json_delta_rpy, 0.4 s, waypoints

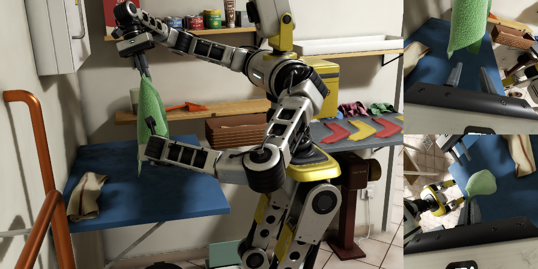R 454 -121 367, -20 30 -93, 90 -31 -30, 3. L 431 47 150, -7 -91 -41, -100 8 0, 40. Base. Camera 483 1213 588, -14 -94 -31, -98 17 -5

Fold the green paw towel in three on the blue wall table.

{"right": {"position": {"x": 0.0, "y": -0.3, "z": 0.2}, "rotation": {"roll": 0.0, "pitch": 0.0, "yaw": 0.1}, "grip": 0.04}, "left": {"rotation": {"roll": 0.0, "pitch": 0.0, "yaw": 0.1}}, "base": {"forward": -0.1, "left": -0.1, "turn_left": 0.0}}
